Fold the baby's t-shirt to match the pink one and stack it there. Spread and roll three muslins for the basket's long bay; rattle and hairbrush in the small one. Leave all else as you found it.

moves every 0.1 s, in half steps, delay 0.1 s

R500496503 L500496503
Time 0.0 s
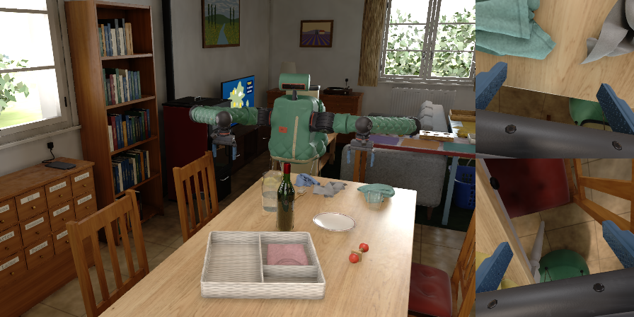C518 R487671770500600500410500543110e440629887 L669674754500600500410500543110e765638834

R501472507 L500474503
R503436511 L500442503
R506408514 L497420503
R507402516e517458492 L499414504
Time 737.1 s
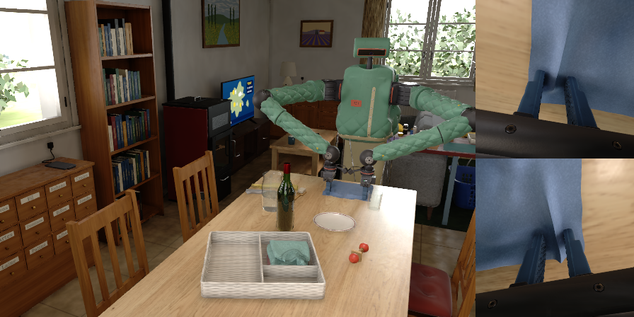C518 R626710740500600500462500407023e542594812 L669710723500600500537500593026e783601709

hold
hold
R500500503500500500497
hold
hold
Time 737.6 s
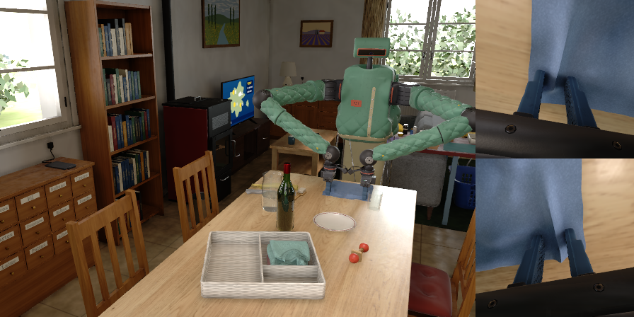C518 R626710740500600500462500407026e542594812 L669710723500600500537500593026e783601709

hold
hold
R500500503500500500497 L500500503500500500496
R500500503500500500496
L501500504500500500496
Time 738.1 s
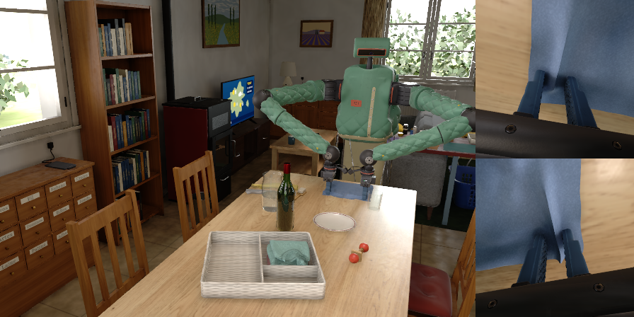C518 R626710740500600500462500407020e542594812 L669710723500600500537500593026e783601709

Le487502499
L501500501500500500497
hold
hold
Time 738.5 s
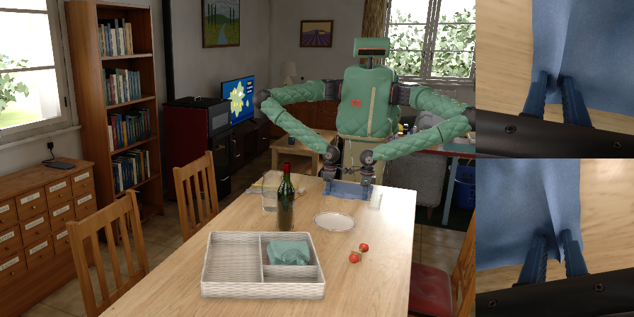C518 R626710740500600500462500407019e542594812 L669710723500600500537500593019e783601708

R500500503500500500497 L500500503500500500497
hold
hold
hold
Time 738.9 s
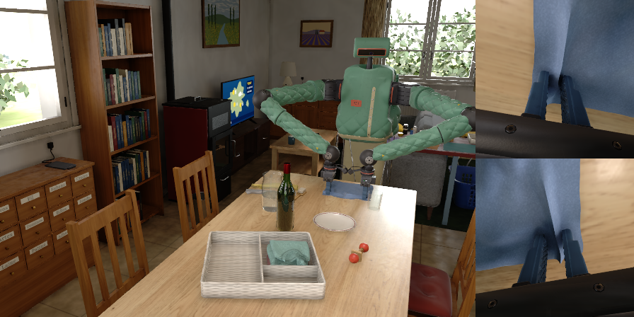C518 R626710740500600500462500407018e541594812 L670710723499600500537500593016e783601708

hold
hold
R501500501500500500497 L501500501500500500497
hold
R500500503
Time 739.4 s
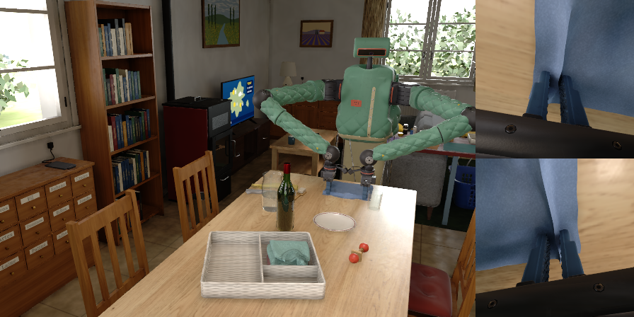C518 R626710740500600500462500407014e542594812 L670710723499600500537500593013e783601708

hold
R500500503500500500497 L500500503500500500497
hold
R500500503500500500497
hold
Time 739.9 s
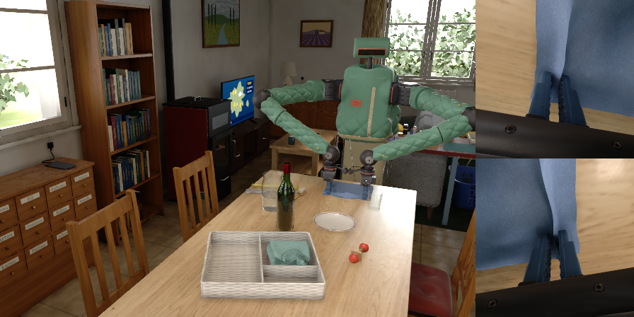C518 R626710740500600500462500407011e542594812 L670710723499600500537500593011e783601708

L500500503500500500497
hold
L500500503501500499503
hold
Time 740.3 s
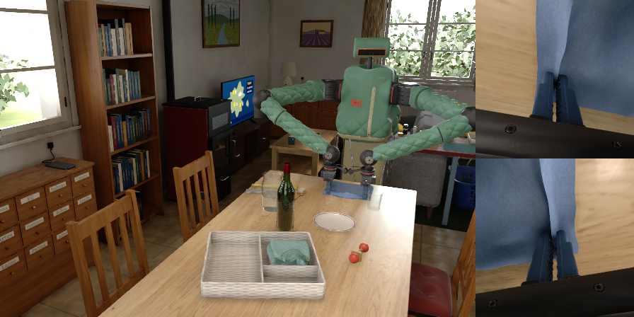C518 R626710740500600500462500407007e542594812 L670710723499600500537501593006e783601708

R500500503500500500497 L500500503500500500497
L501500501500500500497
hold
hold
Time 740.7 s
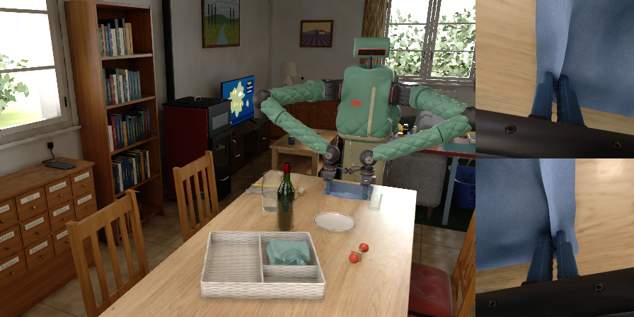C518 R626710740500600500462500407007e542594812 L669710723500600500537500593007e783601708

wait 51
R500498503 L500498503
R500494503 L501494504
R501482504e503492494 L503484506e494504500
R503474506 L503474506e499490499
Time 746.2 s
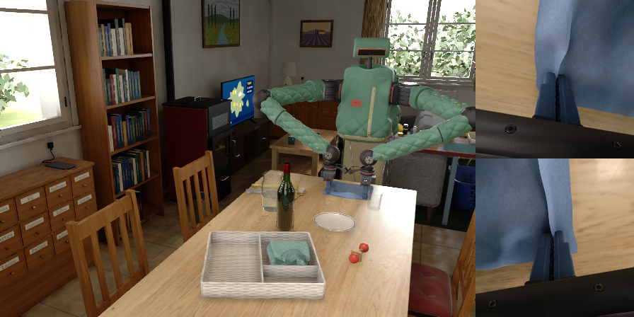C518 R626710741500600500462500407002e541594812 L670710723500600500537500593002e783601708

R503478506 L503478506e496492499
Le492504500
hold
hold
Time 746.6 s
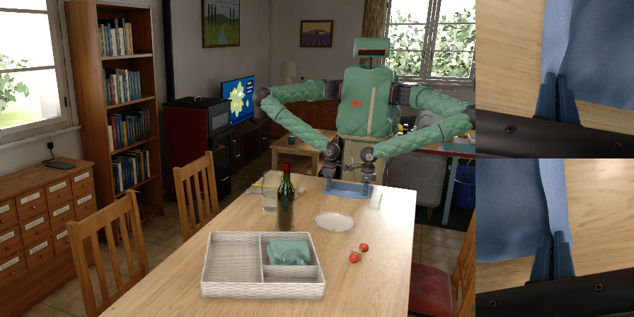C518 R627707741500600500462500407002e541591812 L670706724500600500537500593002e784599708

hold
L499496501
hold
R500496503
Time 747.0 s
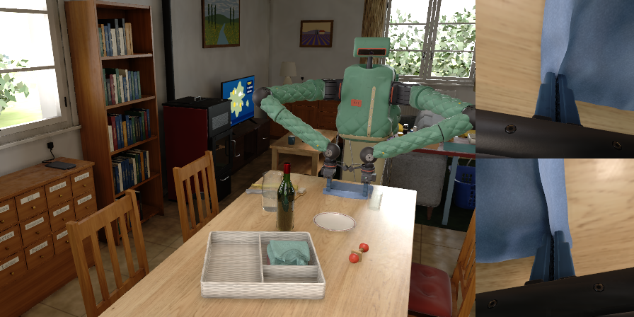C518 R627707741500600500462500407002e541591812 L670707723500600500537500593002e784599708

R501496501 L500496503
hold
hold
R500498503
R501476507 L501474507
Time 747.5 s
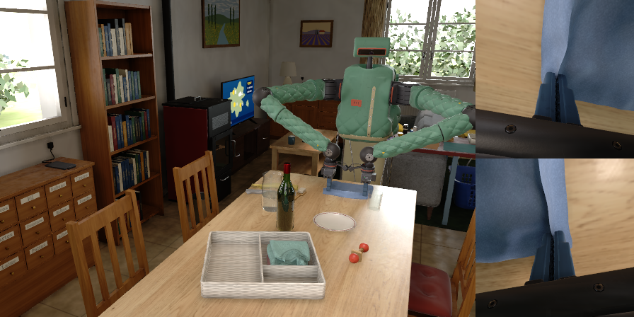C518 R627707741500600500462500407002e541591812 L670707724500600500537500593002e784599708

R506436514 L504436513
R507404518 L507404518e514454500
R507398521e490452518 L508398520e514450503
R504402516e493452516 L506402514e513454504
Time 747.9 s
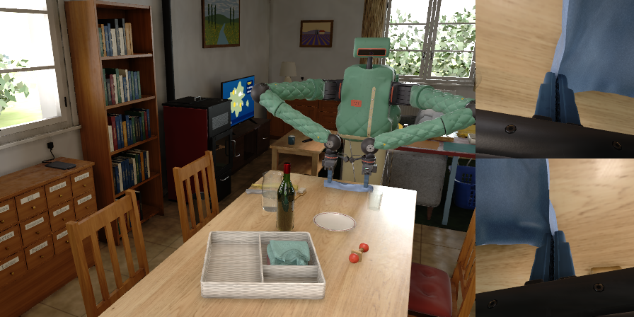C518 R628693744500600499462499407002e539585815 L671693726500600500537500593002e787593709

R501416501e496462510 L500418503
R497430494e500472506 L497430494
R496430490e500472506 L496430490
R497430492e504470504 L496430493
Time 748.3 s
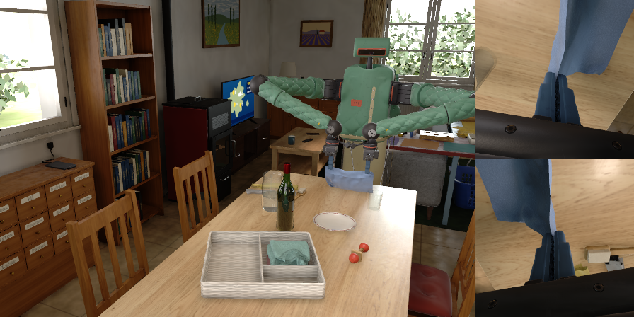C518 R628676744500600500462500407002e538575819 L671676726500600500537500593002e790583710

R496428493e503468506 L496424493
R493430490 L494430492
R486430483 L486430483
R482436479 L480434477
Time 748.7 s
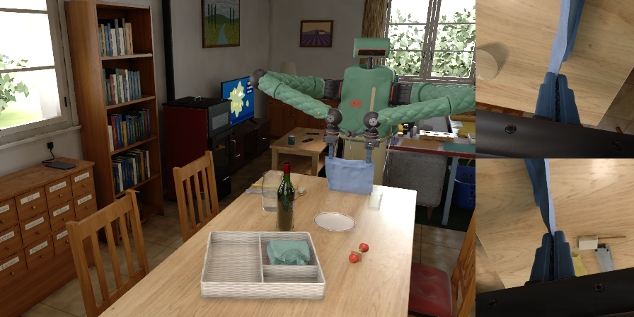C518 R626661741500600500462499407002e537567822 L670661724500600500537500593002e792576711

R479434476e504478501 L479436476e480474500
R484448482 L483450483
R493474493 L493474493
hold
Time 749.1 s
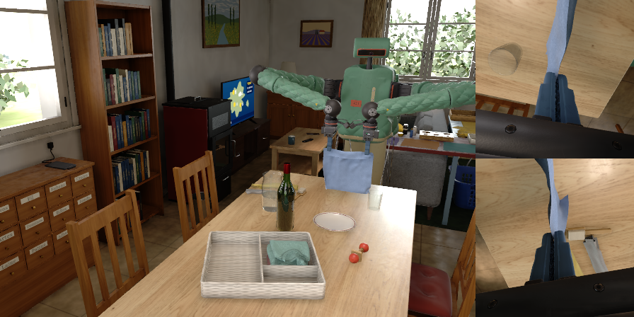C518 R623649736500600500462500407002e537561824 L666649719500600500537500593002e790569711

hold
hold
hold
hold
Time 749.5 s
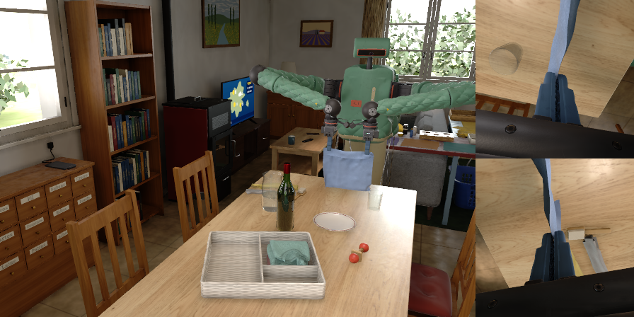C518 R623649736500600500462500407002e537561824 L666649719500600500537500593002e790569711

L501498504
hold
L503498503
hold
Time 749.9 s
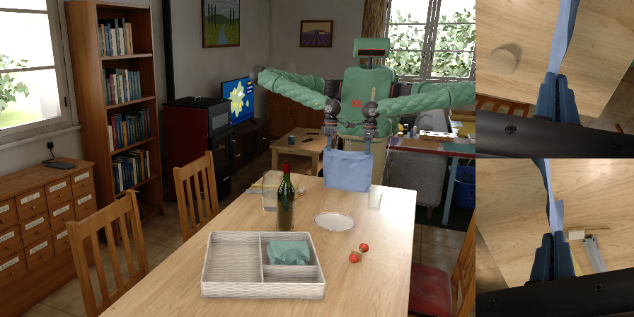C518 R623649736500600500462500407002e537561824 L666649719500600500537500593002e790569711

hold
hold
hold
hold
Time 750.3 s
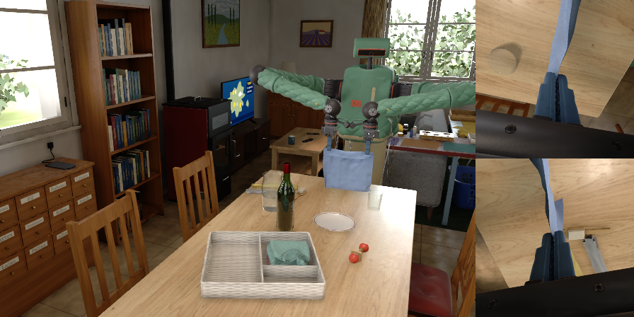C518 R623649736500600500462500407002e537561824 L666649719500600500537500593002e790569711

hold
hold
hold
hold
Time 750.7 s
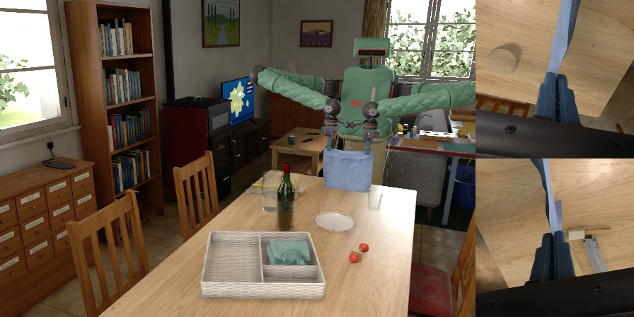C518 R623649736500600500462500407002e537561824 L666649719500600500537500593002e790569711

hold
hold
hold
hold
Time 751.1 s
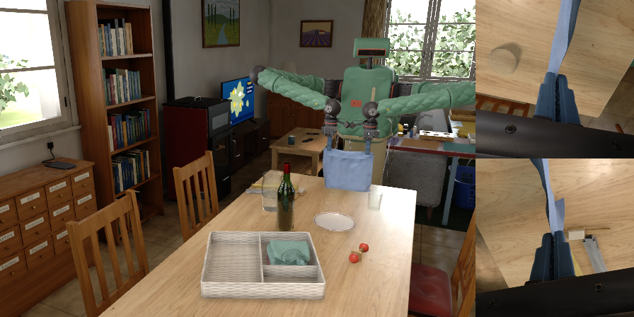C518 R623649736500600500462500407002e537561824 L666649719500600500537500593002e790569711

hold
hold
hold
hold
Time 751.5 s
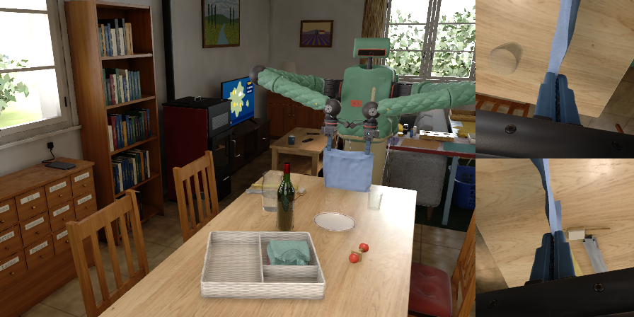C518 R623649736500600500462500407002e537561824 L666649719500600500537500593002e790569711

hold
hold
hold
hold
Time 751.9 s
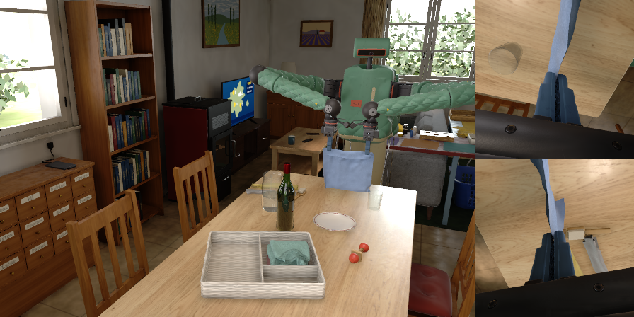C518 R623649736500600500462500407002e537561824 L666649719500600500537500593002e790569711

R501500501 L500502503
R501526501 L500526503
R501552507 L503552506
R510560527e499536487 L510560524
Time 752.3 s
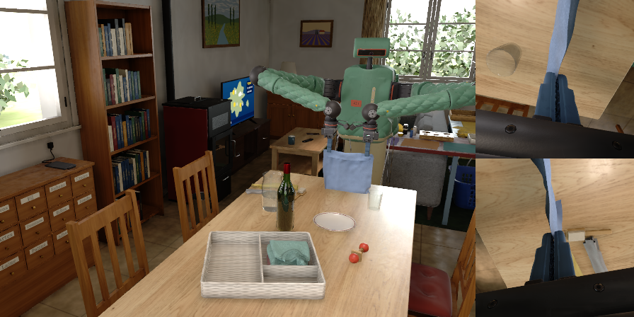C518 R623653737500600500462500407002e537562823 L666653719500600500537500593002e790571711

R520556548e497526494 L517554548
R525550562 L524548564
R525546565 L527546564e500526497
R523544559 L524544558
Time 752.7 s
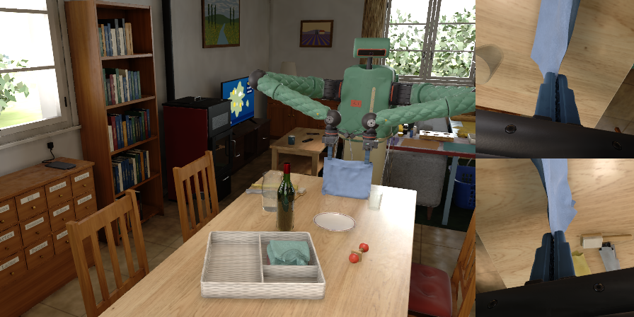C518 R627666746500600500462500407002e536567823 L670666729500600500537500593002e790577710

R520544551 L518544552
R518544550 L518544550
R520544551e501528493 L520544551
R523542554e501526493 L521542552e493528496
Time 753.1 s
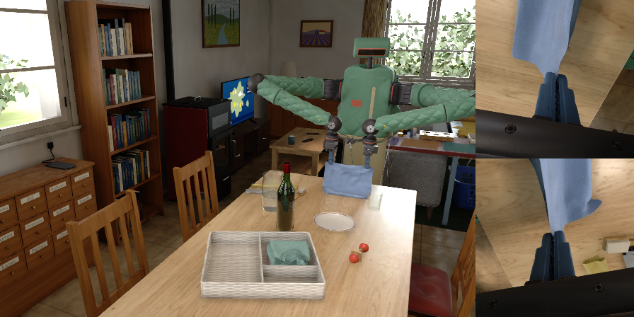C518 R630674756500600500462500407002e535573824 L674674739500600500537500593002e791582710

R523542554e500530492 L523542554e492526500
R524548558 L524548561
R527556564 L525556565
R527560566 L527558566
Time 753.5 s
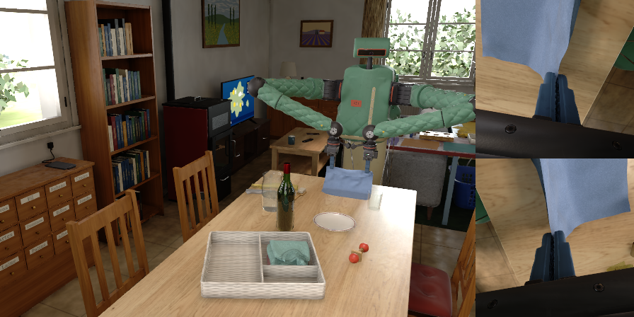C518 R635684767500600500462500407002e535578823 L679685750500600500537500593002e790588710

R525556565 L525556565
R524544558e503536492 L524546558e487536499
R520534551 L520534551
R517528545 L518528544
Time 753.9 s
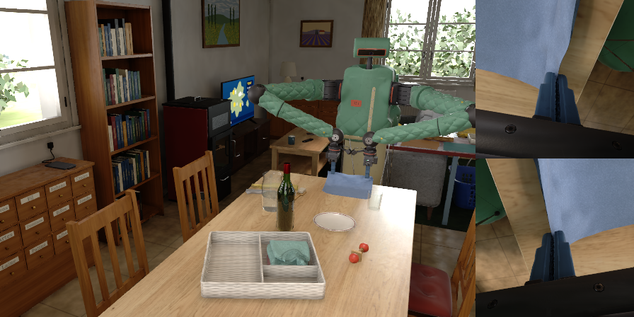C518 R641696781500600500462500407002e535588822 L684697763500600500537500593002e788597709

R517528542 L517526542
R511514525 L510514527
R504502510
R500498503
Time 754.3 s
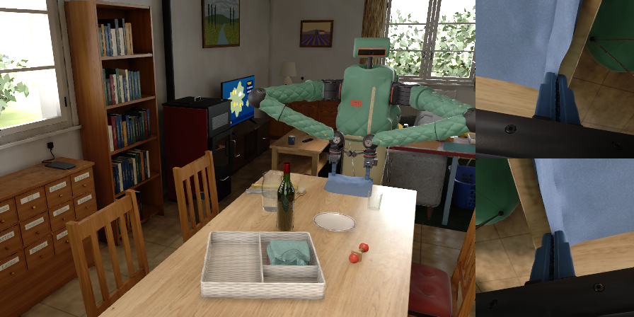C518 R644702788500600500462500407002e535593821 L687702771500600500537500593002e787602709

hold
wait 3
R501502501514500494500 L501502501511500494500
R501504501527500490500 L501506501525500489500
R500504500533500487500e503500494 L501506501533500487500
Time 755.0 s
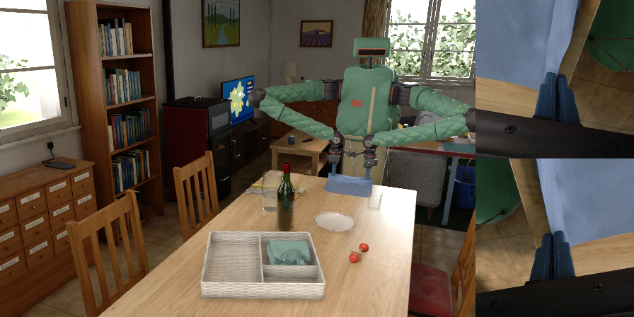C518 R644702789501600504463504407002e535593821 L687702771502600504537496593002e787602709

R500504500533500487500 L499504501533500487500
R499502499533500487500 L499502499533500487500e492506500
R499500496534500486500 L497500494533500487500
R496500493534500486500 L496498493533500487500
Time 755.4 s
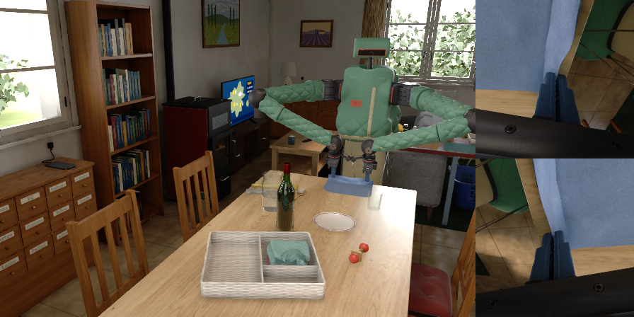C518 R644703788509597524464526411002e536594820 L687704771510597524536474590002e787603709

R497500492531500486500 L496498493533500487500
R497500492530500487500e513530484 L496500490533500487500
R496500487531500489500e513528482 L496502487533500487500
R494500486533500487500e517538480 L494500486533500487500
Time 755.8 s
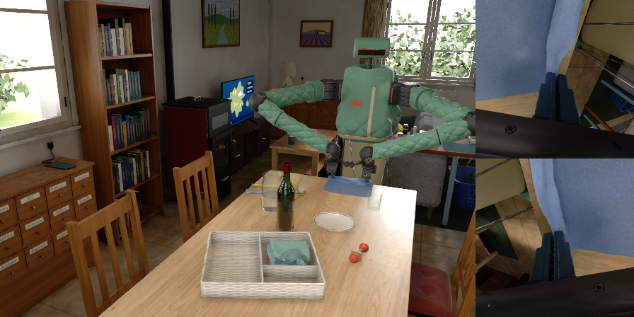C518 R643704786520585549468553421002e537599818 L686704769520585549532447578002e786607710

R496502487533500487500e517540480 L494500489533500487500
R496504487530500487500e521538476 L493504487530500487500
R494506486528500489500 L494506486527500490500
R493504484527500490500 L493504484524500490500
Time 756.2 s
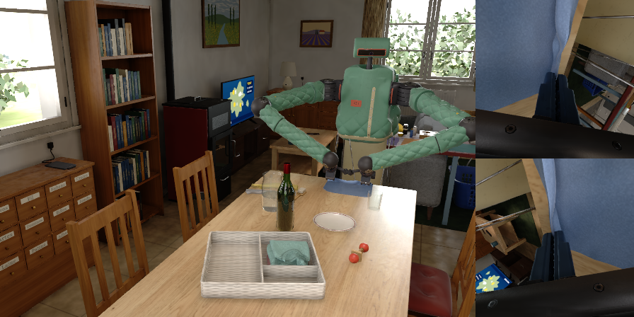C518 R642705783526571566474571434002e540606815 L685705766526570566527429565002e783614710

R493506484524500490500 L494506483524500490500
R492506483518500493500 L494508483520500492500e467526501
R492506483510500496500 L493506484511500494500
R494502489504500499500 L496502490
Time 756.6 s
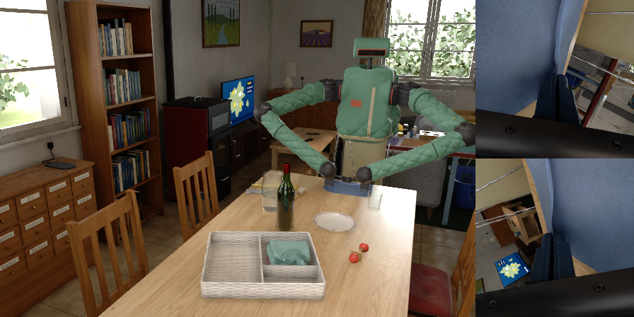C518 R640707779532553578480585450002e544613811 L683707761531553578520416549002e778620710

hold
hold
hold
R500496503500500500506 L499498501
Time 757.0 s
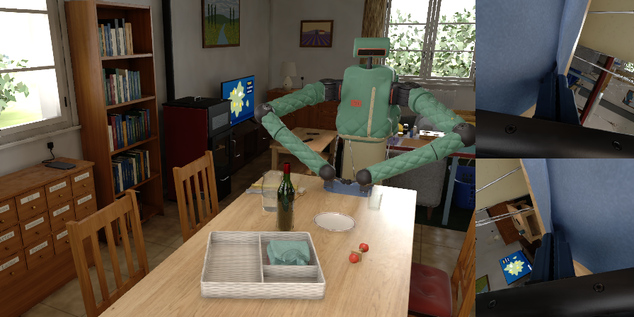C518 R639707777532552579481586452002e545614811 L683707760532552579519414548002e777620710

R501496504500500500511
R501494504
R503492503500500500505
R499490496499500501500
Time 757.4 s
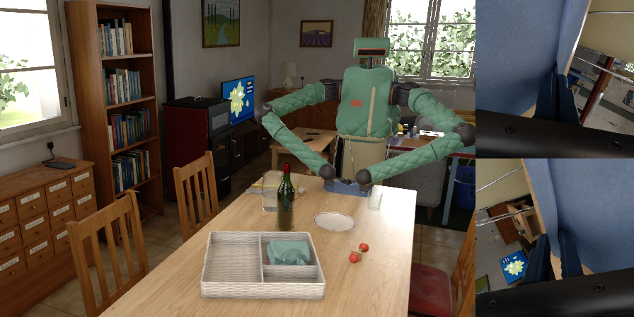C518 R639707777532552579481586452013e544613811 L682707760532552579519414548002e777620710

R494490489494500503504
R492490483487500504500
R494488483482500507500e499476496
R497488492476500510500e494468500
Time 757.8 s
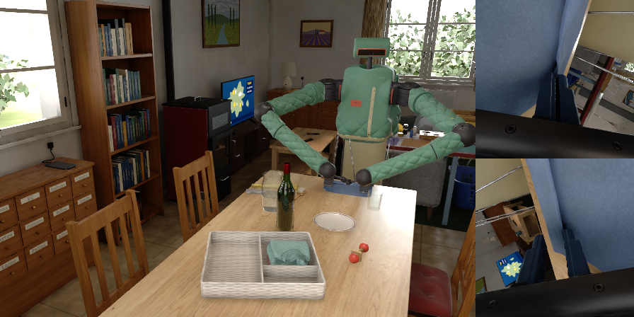C518 R638705775532554578479584450022e544611811 L682707760532552579519415548002e777620710

R500490500472500511504e490470507
R500492506469500511500e487472513
R501492507472500511500e489474511
R501490504472500511500e490472510
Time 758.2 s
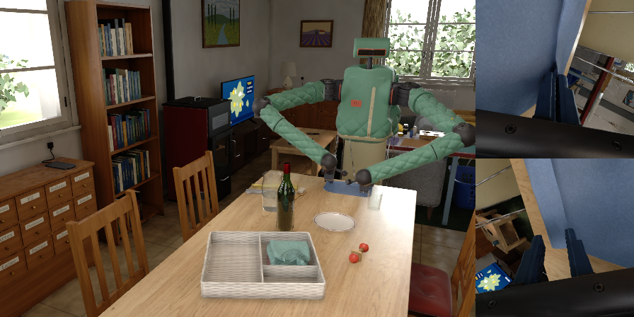C518 R638704774527570566474572435026e541603813 L682707760532552579519415548002e777620710

R501490504470500513504e492470508
R501488504470500513500e493468507
R503492506470500513500e494474508
R504496510470500513500e493478507
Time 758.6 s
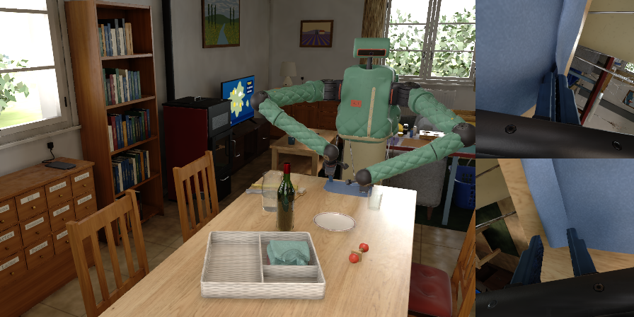C518 R638702775520585550468553422030e538596816 L682707760532552579519415548002e777621710

R506500517469500511500e494480506
R508504523470500513500
R508496520470500513500
R510500521469500511500
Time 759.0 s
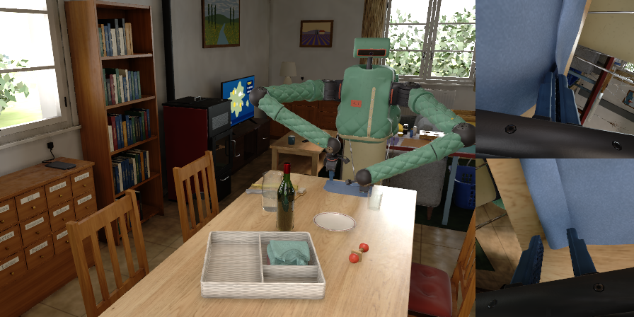C518 R639702777512595530464532412030e537590818 L682707760532552579519414548002e777620710

R508500520469500511500 L501498501
R507500521470500513500
R508498520472500511500e501500496
R506498514482500507500
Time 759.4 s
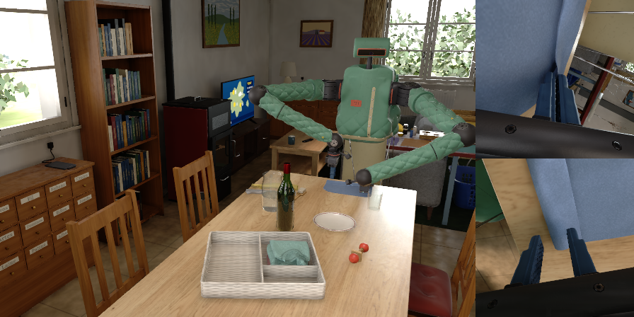C518 R641702781502600504462505408030e536589819 L682707760532552579519415548002e777620710

hold
hold
hold
R501504501 L500494503500500500506
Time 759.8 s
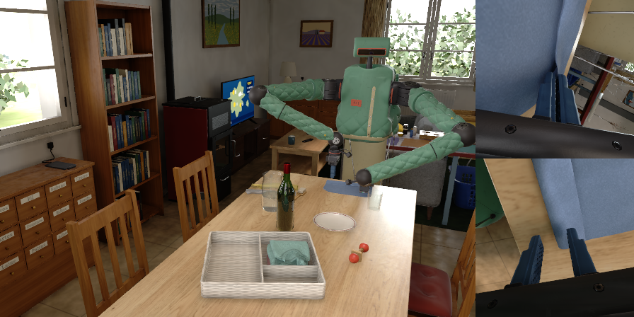C518 R641702783499600496462496407030e536589819 L682707760532552579519414548002e777620710

R501510501 L501492504500500500511
R500514500 L503492503
R500514500 L503494503500500500505
R500514500 L499492496499500501500
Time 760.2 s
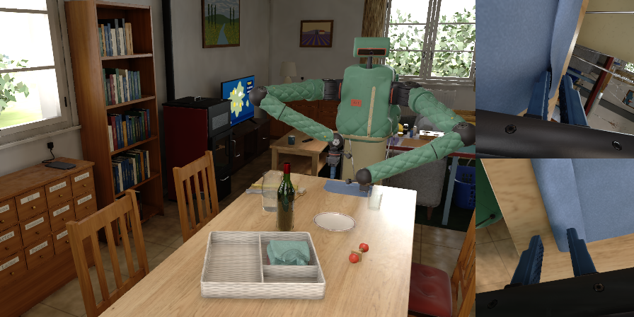C518 R641705783499600496462496407030e537590818 L682707760532552579519414548013e777620710

R500512500 L496492487496500501504
R500508500 L493490482489500506500
L493490484480500508500
L496488493476500510500
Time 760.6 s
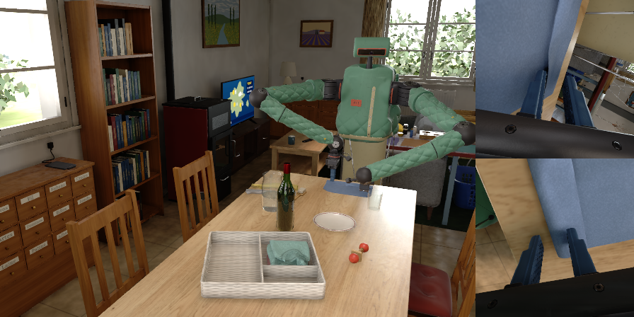C518 R641707782499600496462496407030e537593818 L682705758532554578520416550022e778618710

L501490501472500511504
L503492506470500513500e510468496
L503492506469500511500
L501490504469500511500
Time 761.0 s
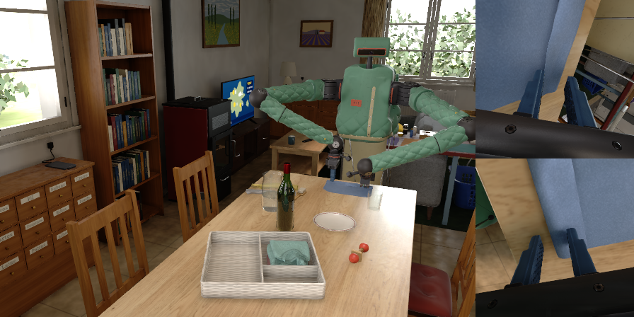C518 R641708782499600496462496407030e537593818 L681704757526572565527430566026e781611709

L501490504470500513504
L501490504472500511500
L501490504472500511500e506470497
L504496513470500513500
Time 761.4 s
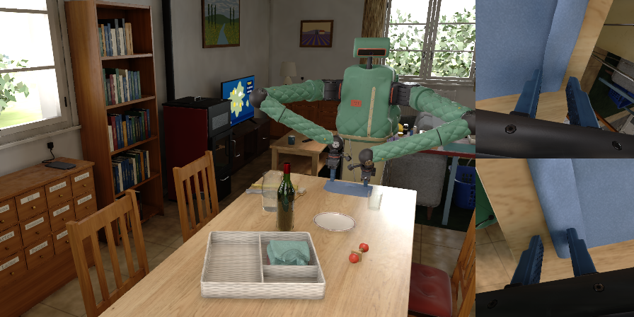C518 R641708782499600496462496407030e537593818 L681702757519586547532449580030e785605709

R500498503 L507500518469500511500
L510500521469500511500
L508500520470500513500
L508500523469500514500
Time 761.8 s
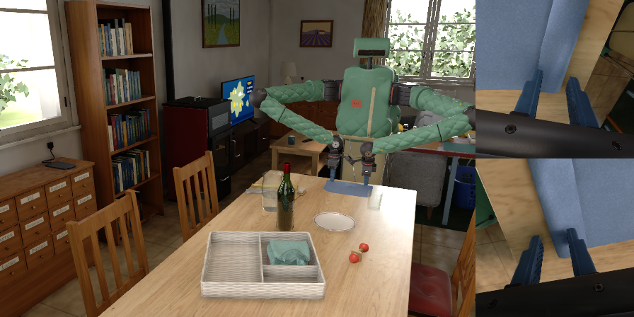C518 R641708782499600496462496407030e537593818 L683702760511596527536471589030e786599709

L508500523469500511500
L508500523469500511500
L507498521472500511500e487504499
L506498514483500508500e492502500
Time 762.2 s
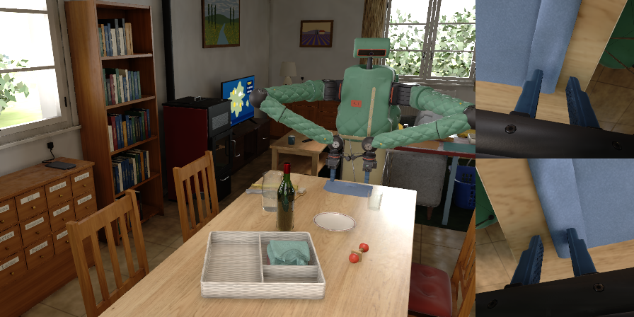C518 R641708782499600496462496407030e537593818 L684703764502600504537495593030e786599709

hold
hold
hold
R501500501 L500510500
